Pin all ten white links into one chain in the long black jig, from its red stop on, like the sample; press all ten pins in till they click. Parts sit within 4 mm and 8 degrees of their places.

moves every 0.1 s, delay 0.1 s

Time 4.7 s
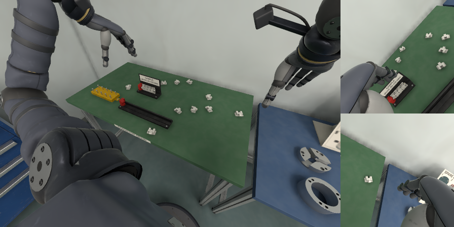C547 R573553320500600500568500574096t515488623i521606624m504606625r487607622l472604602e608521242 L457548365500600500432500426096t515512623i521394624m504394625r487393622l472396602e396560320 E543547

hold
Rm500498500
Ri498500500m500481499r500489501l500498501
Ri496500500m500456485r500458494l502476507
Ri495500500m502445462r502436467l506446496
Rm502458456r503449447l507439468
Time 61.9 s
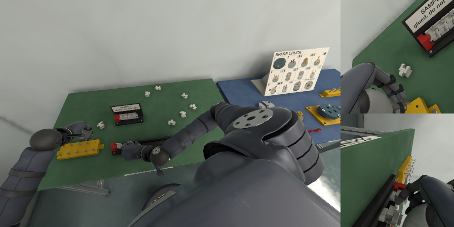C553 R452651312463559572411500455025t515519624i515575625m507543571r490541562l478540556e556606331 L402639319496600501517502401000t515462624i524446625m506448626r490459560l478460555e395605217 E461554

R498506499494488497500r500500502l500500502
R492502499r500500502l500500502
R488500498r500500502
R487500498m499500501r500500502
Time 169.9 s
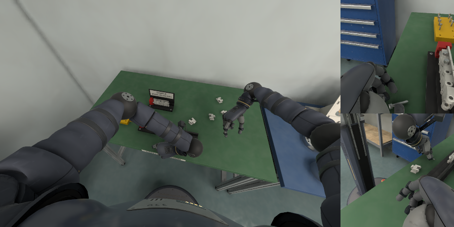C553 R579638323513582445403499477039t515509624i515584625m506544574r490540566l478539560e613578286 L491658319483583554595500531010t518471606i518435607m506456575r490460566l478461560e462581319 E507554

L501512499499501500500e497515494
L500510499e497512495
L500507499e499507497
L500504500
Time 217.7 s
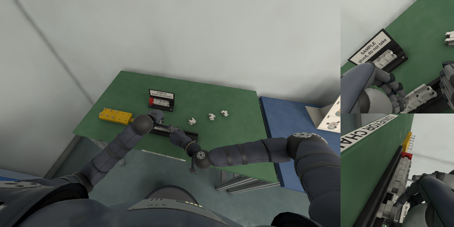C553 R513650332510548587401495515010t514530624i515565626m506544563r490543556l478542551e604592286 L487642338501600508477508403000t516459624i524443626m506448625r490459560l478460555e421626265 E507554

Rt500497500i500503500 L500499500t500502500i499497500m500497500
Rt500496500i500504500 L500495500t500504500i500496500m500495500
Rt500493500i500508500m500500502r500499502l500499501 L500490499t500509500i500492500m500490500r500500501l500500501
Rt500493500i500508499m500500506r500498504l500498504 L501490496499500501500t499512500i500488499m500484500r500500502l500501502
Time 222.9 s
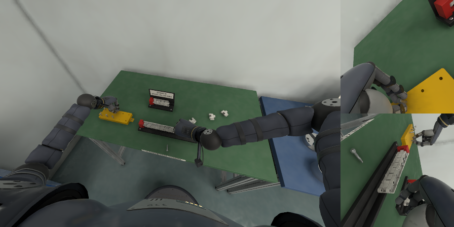C553 R520641331518581556405499532029t515517624i515577626m506544574r490540566l479539560e607565297 L418652369496600503477502403003t515463625i524447626m506445626r490460566l479461559e392608268 E507554

R514501510490527505500 Lt500497499i499504499m500502499
R514500510491527506500 Lt501494497i499505498m500502497r500500497l500499498
R514500510491527507500e501506498 Li499504499m500501498l500500497
R515500510492527508500e501504498 Li499502499r500500497
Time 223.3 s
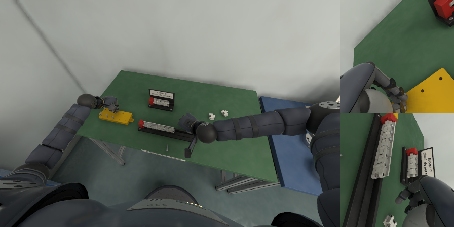C553 R526642334529590533425500567029t515517624i515577626m506544574r490540566l479539560e606568296 L418651369496600503477502403000t515463624i524450626m506446625r490460564l479461558e392608268 E507554

R515500510493527509500e503506496 L500499500t500496499m500502499r500500497l500500498
R515500510494527510500e504507495 L500496500m500503498
R516500509495526510500e505507494 L500491500
R516500509497526510500e505508493 L500486500m499503499r499499499l500499499
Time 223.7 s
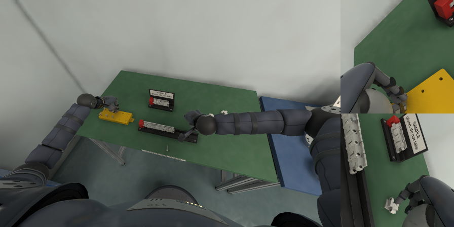C553 R532642338525596512458500591029t515517624i515577626m506544574r490540566l479539560e607571295 L418650369496600503477502403000t515463624i524449626m507446625r490460561l479461555e392607268 E507554

R516500509497527511500e505510492 L500482499
R516500508498527511500e506509492 L501478499
R516500508500527511500e506508492 L500477500
R516500507501527512500e506509491 L500484500
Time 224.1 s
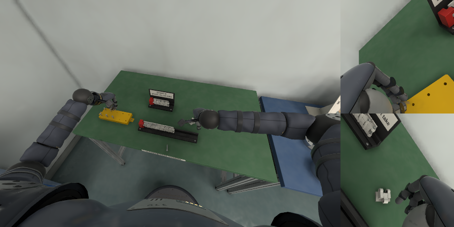C553 R539643341511599501497500600029t515517624i515577626m506544574r490540566l479539560e609574292 L418642369496600503477502403000t515463624i524449626m506446625r490459560l478460555e390605269 E507554

R516501507502527512500e506508491 L500494500t501495499r500499499l501500499
R517502507503527511500e504510491
R516501507504527510500 Lt501494498
R516502506505526510500
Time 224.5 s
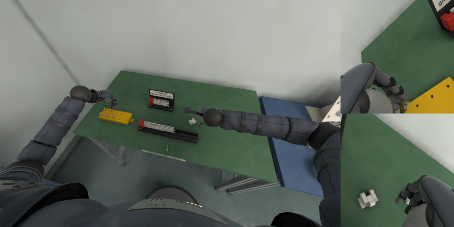C553 R545643344494600503537499593029t515517624i515577626m506544574r490540566l479539560e612578288 L418640369496600503477502403000t515462624i524449626m506446625r490458559l479460554e389604269 E507554

R516502506506526510500
R516503506507527509500
R515503506508527508500e497511496
R515503506509527507500e496511497
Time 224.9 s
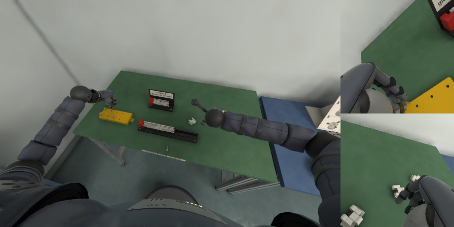C553 R552644347483597517570500571029t515517624i515577626m506544574r490540566l479539560e612584284 L418640369496600503477502403000t515462624i524449626m506446625r490458559l479460554e389604270 E507554

R515504506510527506500e494513497
R514505505510527506500e491515498
R513505505511527505500
R514506506511527503500 Lt500495499i500503499m500503498
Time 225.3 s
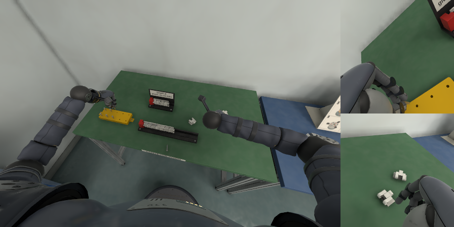C553 R558646350485592537593500538029t515517624i515577626m506544574r490540566l479539560e610589282 L418640369496600503477502403000t515462624i524449626m506446625r490458559l479460554e389604270 E507554

R513508507511526502500
R511510507511524501500
R509512508510521500500
R505513508507515500500e480518499
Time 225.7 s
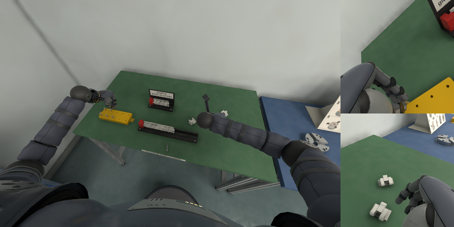C553 R564649354500584554600499501029t515517624i515577626m506544574r490540566l479539560e603597282 L418640369496600503477502403000t515462624i524450625m506446625r490458559l479460554e389604269 E507554

R502513506504509500500e483518496
R501509503e489512496
hold
R500500500500500500500
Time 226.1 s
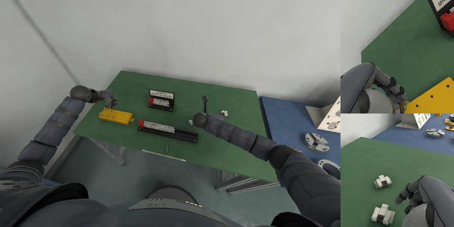C553 R565654357507581558599499489029t515517624i515577626m506544574r490540566l479539560e597604281 L418640369496600503477502403000t515462624i524450625m506446625r490458559l479460554e389604269 E507554

hold
Rt500505500i500495500 L501499500
R500503502t500506500i500494500 L505493498
R501507504500501500500i500494500e494506499 L512487495
R501510506t500505500i500494500e492508497 L526487490
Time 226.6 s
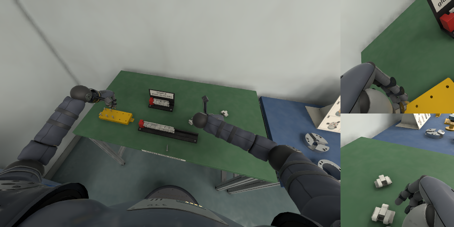C553 R565654357507581558599499489024t515520624i515574626m506544574r490540566l479539560e596604281 L419639369496600503477502403000t515462624i524450625m506446625r490458559l479460554e390604270 E507554

R501510506t500504500i500494500e492508497 L540491484
R501507505t500504500i500494500e494506497 L548495481
R501504503t500504500i500494500e495505497 L550497481
R500502501t500504500i500494500e497503498 L550497481
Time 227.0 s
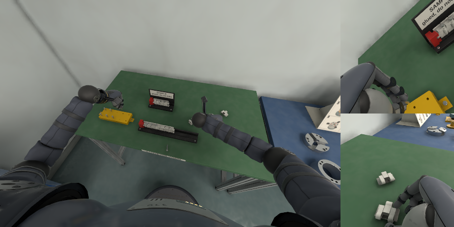C553 R566658359507581558599499488015t515525624i515567626m506544574r490540566l479539560e593607280 L434635363496600503477502403000t515462624i524450625m506446625r490458559l479460554e393607270 E507554

Rt500505500i501493500 L550498481
Rt500502499i501496499 L550499481499500501500
R500501500t500507498i501493497m500500499r500500499l500500499 L550499481
Rt500511497i501489496m500500497r500500497l501500497 L550499481
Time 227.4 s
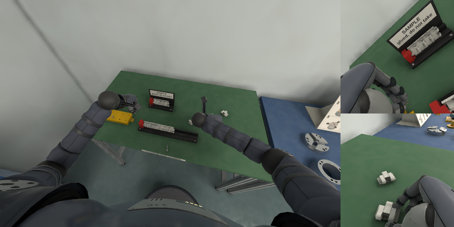C553 R566658360508581558599499488012t515526625i516563627m506544574r490540566l479539560e592608280 L456634355495600503477501403000t515461624i524450625m506446625r490458559l479460554e403614273 E507554

Rt500508498i500494498 L549500481
Rt501507499m500500497r500500497 L549499481
R500500500t501506499i501495499m500500497r500500497l500500498 L549499481
R500497500m500500497l500500498 L546499482
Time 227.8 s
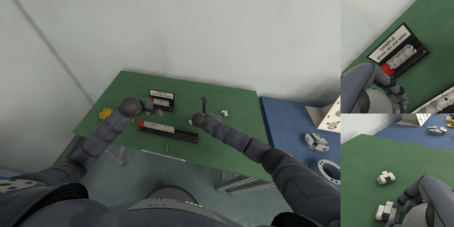C553 R566658360508581558599499488012t515527624i515563626m507544571r490540563l479539557e592608280 L477634346495600502477501403000t515461624i524450625m506446625r490458559l479460554e416620276 E507554

R500492500m500500497r500501498l500501498e500502498 L540499485
R500483500 L528500489
R500479500 L517501493
R500485500 L508501496
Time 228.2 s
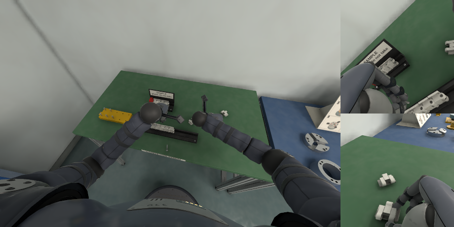C553 R565655359507581558599499488012t515527624i515563626m507544568r491541560l479540555e592608279 L493633340494600502477501403000t515461624i524450625m506446625r490458559l479460554e429623278 E507554

hold
R500499500
hold
L500500500500500501500t499495498m500503499
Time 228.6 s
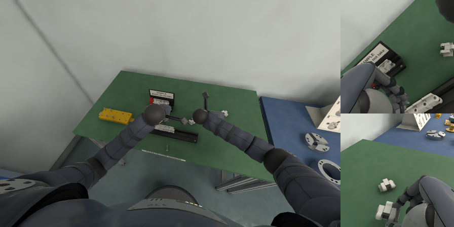C553 R566651360507581558599499488012t515527624i515563626m507544567r491541560l479540554e593607279 L496634339495600502477501403000t515461624i524450625m506446625r490458559l479460554e431624278 E507554

R500500500
L499502499500500500500
L498505497
L498508495t500497499i499501500
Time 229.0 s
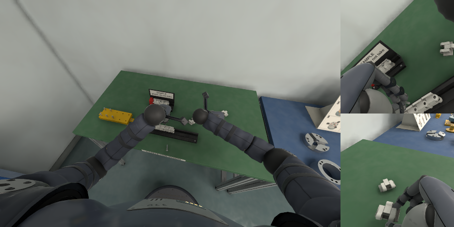C553 R566651360507581558599499488012t515527624i515563626m507544567r491541560l479540554e593607279 L495634338494600502477501403000t514461624i524450625m506445625r490458559l479460554e431624278 E507554

L498510494
L498509495r500500501l500500501
L498507498
L499505500
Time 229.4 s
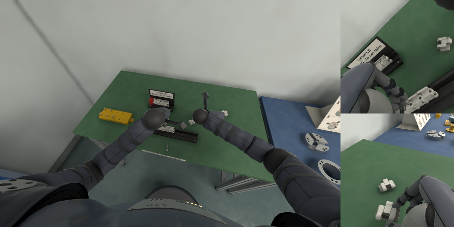C553 R566651360507581558599499488012t515527624i515563626m507544567r491541560l479540554e593607280 L495638337494600502477501403000t514462624i524450626m506446625r490458560l478460554e429625275 E507554

L499504501
L499503500
L499503500
L499502501
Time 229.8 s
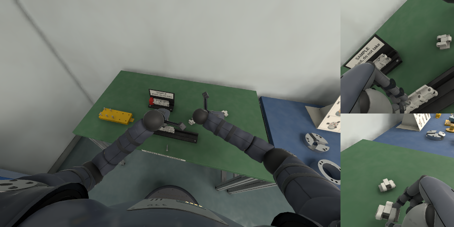C553 R566651360507581558599499488012t515527624i515563626m507544567r491541560l479540554e593607279 L494640337494600502477501403000t514462624i524450626m506446625r490458560l478460555e428625274 E507554

L499502501
L500502500
L500502500
L500502500
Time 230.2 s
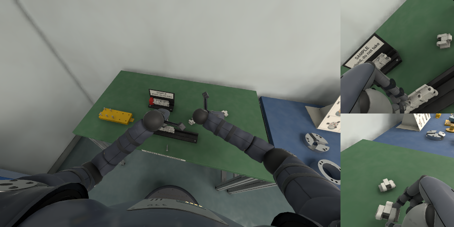C553 R566651360507581558599499488012t515527624i515563626m507544567r491541560l479540554e593607279 L494640337494600502477501403000t514462624i524450626m506446625r490458560l478460555e428625274 E507554

L500503500
L500503499
L500503499t501496499
L500502500t501495499i500502499
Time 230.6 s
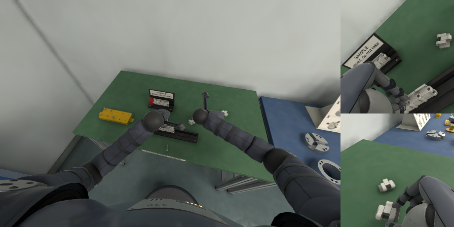C553 R566651360507581558599499488012t515527624i515563626m507544567r491541560l479540554e593607280 L494641337494600502477501403000t514462624i524450626m506446625r490458560l478460555e428625274 E507554

Li499503499r500500499l501500499
hold
L500498500i499503499
L500495500m500503499r500500499
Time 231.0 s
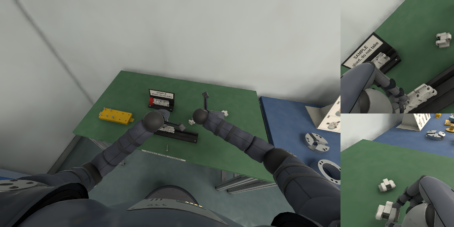C553 R566651360507581558599499488012t515527624i515563626m507544567r491541560l479540554e593607280 L494642337494600502477501403000t515460624i524451625m506447625r490458560l479460554e428625273 E507554

L501491500t501498499m500502499e500498506
L502488501r500500501
L502488502t501497499r500500501l500500501
L504489504
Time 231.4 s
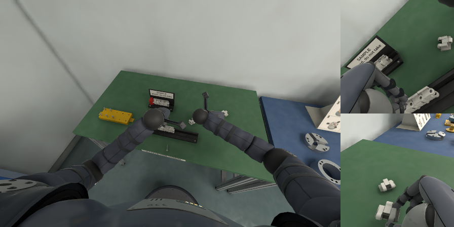C553 R566651360507581558599499488012t515527624i515563626m507544567r491541560l479540554e593607280 L495637337494600502477501403000t515461624i524452625m506447625r490459560l479460554e428624275 E507554

L503493504
hold
L500499500
hold
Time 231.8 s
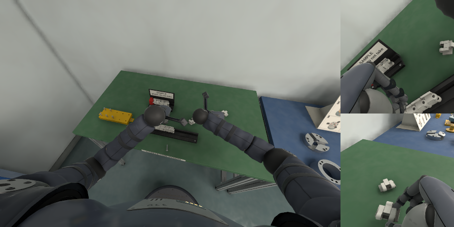C553 R566651360507581558599499488012t515527624i515563626m507544567r491541560l479540554e593607279 L495635338494600502477501403000t515461624i524452625m506447625r490459560l478460555e430624278 E507554

hold
L500504498
L500508497
L499510497
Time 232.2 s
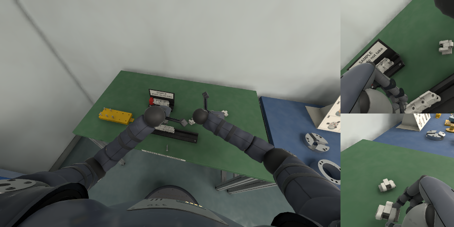C553 R566651360507581558599499488012t515527624i515563626m507544567r491541560l479540554e593607279 L495636338494600502477500403000t515461624i524452625m506447625r490459560l478460555e430624277 E507554

L499509497
L499508498
L499506499
L499505500
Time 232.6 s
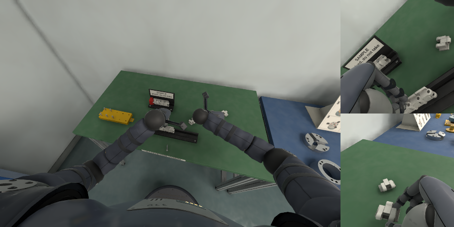C553 R566651360507581558599499488012t515527624i515563626m507544567r491541560l479540554e593607280 L495640337494600502477501403000t515461624i524452625m506447625r490459560l478460555e429625275 E507554

L499504501
L499503501
L499502501
hold
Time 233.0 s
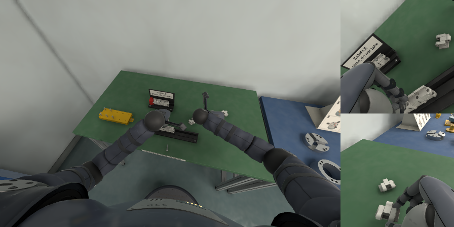C553 R566651360507581558599499488012t515527624i515563626m507544567r491541560l479540554e593607280 L495641337494600502477501403000t515461624i524452625m506447625r490459560l478460555e428625274 E507554

L500501501
L500502500
L500502500
L500503500
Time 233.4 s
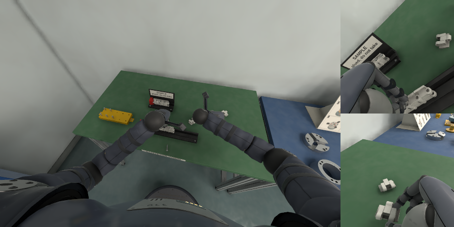C553 R566651360507581558599499488012t515527624i515563626m507544567r491541560l479540554e593607280 L495642338494600502477501403000t515461624i524452625m506447625r490459560l478460555e428625274 E507554

L500503500
hold
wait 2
L500501500
hold
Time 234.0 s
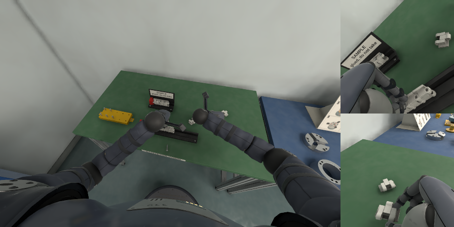C553 R566651360507581558599499488012t515527624i515563626m507544567r491541560l479540554e593607280 L495643338494600502477501403000t515461624i524452625m506447625r490459560l478460555e428625273 E507554

L500502500
L500502500
hold
hold
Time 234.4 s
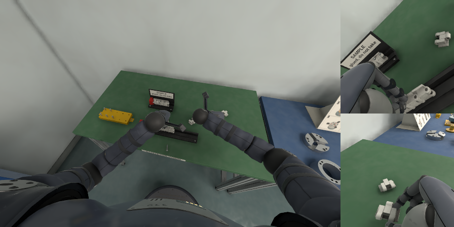C553 R566651360507581558599499488012t515527624i515563626m507544567r491541560l479540554e593607280 L495644338494600502477501403000t515461624i524452625m506447625r490459560l478460555e428625273 E507554

hold
L500501500t500499500i500499500m501500500r500500501
Lt500504501i502491502m500494501r500500502l500500502
Lt500511501i501485501m500488501r500502504l501502503
Lt500513500i500483500m500487500
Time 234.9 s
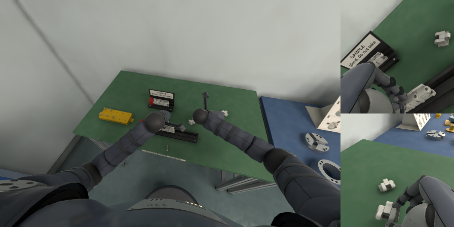C553 R566651360507581558599499488012t515527624i515563626m507544567r491541560l479540554e593607280 L495644338494600502477501403002t515462624i524447626m506444625r490459562l478460556e428625273 E507554

Li501487499r500501503l501501503
Li499493499r500500502
Li499498500
Li499500500
